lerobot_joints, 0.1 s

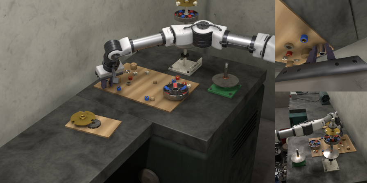R joints 16 95 -104 47 -100 77 -102, 988 13 885, 29 -29 -91, 70 71 0, 28. Torso joints 620. Base. Camera 386 1549 1856, 25 -82 -52, -96 -27 -3
{"j1.pos": 16.2, "j2.pos": 95.1, "j3.pos": -104.3, "j4.pos": 46.8, "j5.pos": -100.0, "j6.pos": 77.5, "j7.pos": -102.2, "grip.pos": 25, "t1.pos": 620.3, "forward.pos": 0.0, "left.pos": 0.0, "turn_left.pos": 0.0}

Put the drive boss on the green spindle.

{"j1.pos": 16.0, "j2.pos": 94.5, "j3.pos": -104.5, "j4.pos": 46.4, "j5.pos": -100.3, "j6.pos": 77.0, "j7.pos": -102.2, "grip.pos": 25, "t1.pos": 620.3, "forward.pos": -0.1, "left.pos": 0.0, "turn_left.pos": 0.0}
